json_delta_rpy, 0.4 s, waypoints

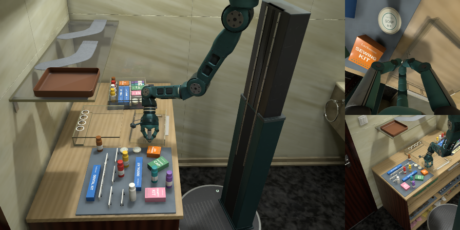R 389 -149 39, -1 0 -100, -22 -98 0, 0, tips 0 -10 152, 6 3 151, -5 3 150. Base. Camera 626 1016 1014, -24 -79 -57, -96 26 4

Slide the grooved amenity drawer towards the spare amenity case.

{"arm": {"position": {"x": -0.7, "y": 0.6, "z": 1.4}, "rotation": {"roll": -0.2, "pitch": -0.2, "yaw": -0.1}, "grip": 0.26, "thumb": {"thumb_x": 0.0, "thumb_y": 30.9, "thumb_z": -22.4}, "index": {"index_x": -32.0, "index_y": -19.0, "index_z": -31.0}, "middle": {"middle_x": 31.9, "middle_y": -17.9, "middle_z": -30.9}}}
